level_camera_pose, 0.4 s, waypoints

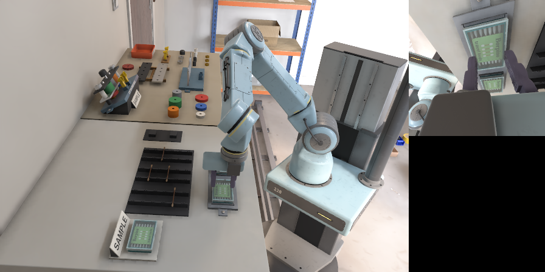R 100 591 687, 0 100 0, -100 0 2, 40. Camera 639, 3 54 84, 100 -5 0
R525648422500600500400500502040

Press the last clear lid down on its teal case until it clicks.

R525631422500600500400500503072
